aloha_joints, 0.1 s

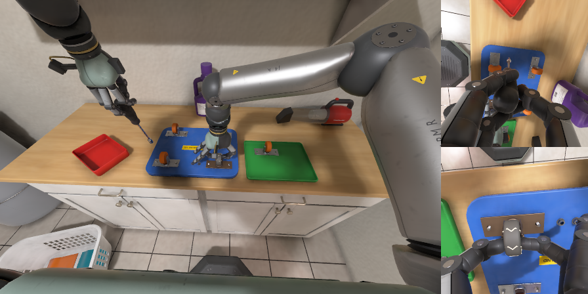R joints 114 4 -113 93 -67 22 89, 508 27 69, 0 1 -100, 1 100 1, 16, tips 0 -20 128, 23 92 138, 0 14 129, -23 97 134. L joints 160 41 -136 108 -76 33 -32, 517 305 308, 25 5 -97, 97 6 25, 24, tips 0 10 144, 23 -3 147, 0 -31 146, -23 11 140. Torso joints 696. Base. Camera 135 5 542, 68 2 -74, 4 -100 0
[2.787, 0.712, -2.382, 1.892, -1.319, 0.581, -0.554, 0.19, 0.000, 0.010, 0.144, 0.023, -0.003, 0.147, 0.000, -0.031, 0.146, -0.023, 0.011, 0.140, 1.988, 0.075, -1.971, 1.619, -1.177, 0.391, 1.552, 0.12, 0.000, -0.020, 0.128, 0.023, 0.092, 0.138, 0.000, 0.014, 0.129, -0.023, 0.097, 0.134, 0.696, 0.000, 0.000, 0.000]

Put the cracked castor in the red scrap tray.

[2.789, 0.712, -2.381, 1.893, -1.320, 0.581, -0.553, 0.07, 0.000, -0.004, 0.138, 0.023, -0.004, 0.147, 0.000, -0.007, 0.138, -0.023, 0.012, 0.140, 2.005, 0.080, -1.959, 1.620, -1.192, 0.407, 1.547, 0.00, 0.000, -0.008, 0.122, 0.023, 0.090, 0.139, 0.000, -0.004, 0.119, -0.023, 0.091, 0.139, 0.696, 0.000, 0.000, 0.000]
